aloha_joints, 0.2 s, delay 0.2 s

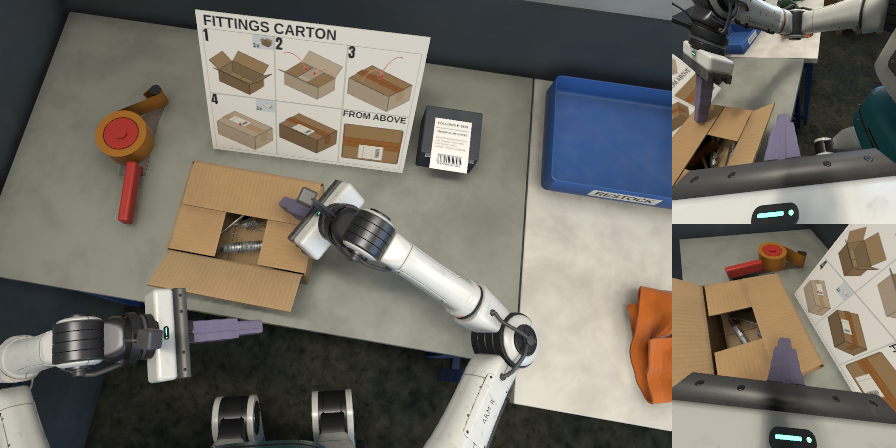R joints 69 39 -52 106 -107 76 9, 559 -73 122, 45 51 -74, 75 -66 0, 0. L joints 60 37 -37 133 -87 78 1, 333 -13 175, 7 -79 -61, -100 -9 0, 0. Torso joints 209. Base. Camera 268 -148 995, 27 -1 -96, -6 -100 0
[1.046, 0.638, -0.650, 2.318, -1.527, 1.363, 0.020, 0.00, 1.212, 0.679, -0.907, 1.845, -1.871, 1.319, 0.161, 0.00, 0.209, 0.000, 0.000, 0.000]

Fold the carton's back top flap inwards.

[1.011, 0.649, -0.658, 2.313, -1.539, 1.348, -0.022, 0.00, 1.213, 0.675, -0.910, 1.837, -1.868, 1.322, 0.156, 0.00, 0.209, 0.000, 0.000, 0.000]
